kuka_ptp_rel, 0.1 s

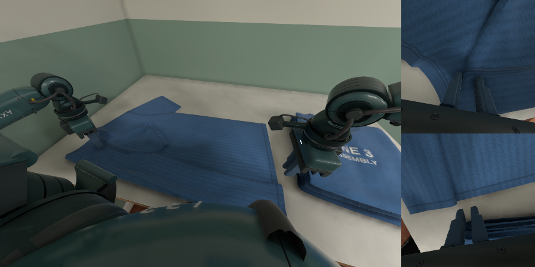R joints 128 31 -124 121 -67 64 -25, 364 -111 65, 1 0 -100, 98 18 1, 11. L joints 107 114 -103 120 -93 97 -16, 241 499 18, -2 -3 -100, -38 -92 4, 22. Torso joints 259. Base. Head 24 46. Camera 103 33 388, 64 28 -72, 40 -91 0

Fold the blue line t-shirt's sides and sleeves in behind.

L: PTP_REL {A1 -0.03, A2 0.03, A3 0.04, A4 0.17, A5 0.04, A6 0.01, A7 0.14}
L: GRIP(18.8)
